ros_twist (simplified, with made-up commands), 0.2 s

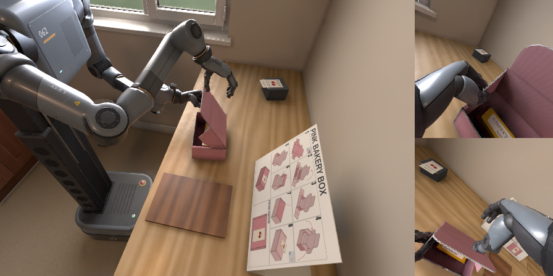R 615 23 1136, 0 0 -100, 100 -3 0, 61, tips 17 8 123, 27 85 124, 6 85 124, -16 86 121. L 577 121 963, 78 -45 -43, -51 -86 -1, 1, tips 17 -37 123, 24 -55 126, 6 -53 124, -13 -48 119. Base. Camera 587 -650 1605, 0 67 -74, 100 4 3

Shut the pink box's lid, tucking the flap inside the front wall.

right_twist: {linear: {x: 0.001, y: -0.002, z: -0.002}, angular: {x: 0.00, y: 0.00, z: 0.00}}
right_gripper: {position: 0.061}
right_thumb: {thumb_x: 0.000, thumb_y: 0.000, thumb_z: 0.000}
right_index: {index_x: 0.000, index_y: 0.000, index_z: 0.000}
right_middle: {middle_x: 0.000, middle_y: 0.000, middle_z: 0.000}
right_ring: {ring_x: 0.000, ring_y: 0.000, ring_z: 0.000}
left_twist: {linear: {x: 0.000, y: 0.000, z: 0.000}, angular: {x: 0.00, y: 0.00, z: 0.00}}
left_gripper: {position: 0.000}
left_thumb: {thumb_x: 0.000, thumb_y: 0.000, thumb_z: 0.000}
left_index: {index_x: 0.000, index_y: 0.000, index_z: 0.000}
left_middle: {middle_x: 0.000, middle_y: 0.000, middle_z: 0.000}
left_ring: {ring_x: 0.000, ring_y: 0.000, ring_z: 0.000}
cmd_vel: {linear: {x: 0.000, y: 0.000}, angular: {z: 0.00}}
